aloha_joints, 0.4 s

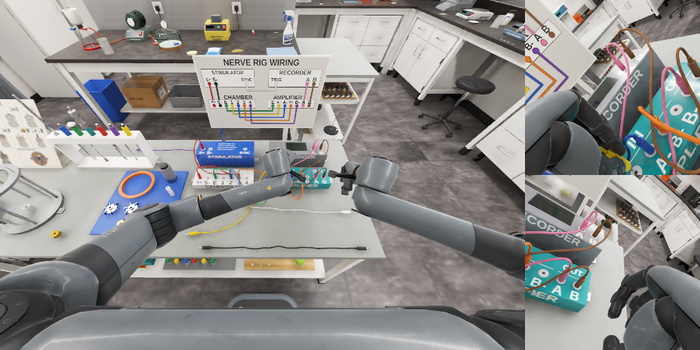R joints 11 76 -40 133 23 -73 85, 487 -283 142, -1 0 -100, 94 -34 0, 9, tips 17 29 107, 26 64 109, 6 44 75, -13 40 67. L joints 43 17 -64 86 7 -61 55, 600 -95 92, 16 0 -99, -91 39 -15, 0, tips 16 -36 123, 24 -54 125, 6 -52 125, -13 -42 57. Torso joints 716. Base. Head 0 52. Camera 125 0 664, 62 0 -79, 0 -100 0
[0.752, 0.291, -1.118, 1.493, 0.128, -1.063, 0.961, 0.00, 0.016, -0.036, 0.123, 0.024, -0.054, 0.125, 0.006, -0.052, 0.125, -0.013, -0.042, 0.057, 0.200, 1.335, -0.702, 2.320, 0.399, -1.268, 1.481, 0.09, 0.017, 0.029, 0.107, 0.026, 0.064, 0.109, 0.006, 0.044, 0.075, -0.013, 0.040, 0.067, 0.716, 0.000, 0.000, 0.000, 0.000, 0.907]

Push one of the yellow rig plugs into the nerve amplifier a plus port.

[0.745, 0.283, -1.126, 1.466, 0.116, -1.040, 0.967, 0.00, 0.020, -0.063, 0.111, 0.023, -0.038, 0.118, 0.006, -0.038, 0.117, -0.013, -0.042, 0.057, 0.201, 1.335, -0.702, 2.319, 0.400, -1.267, 1.480, 0.09, 0.018, 0.028, 0.108, 0.025, 0.064, 0.109, 0.006, 0.044, 0.074, -0.013, 0.040, 0.067, 0.716, 0.000, 0.000, 0.000, 0.000, 0.907]
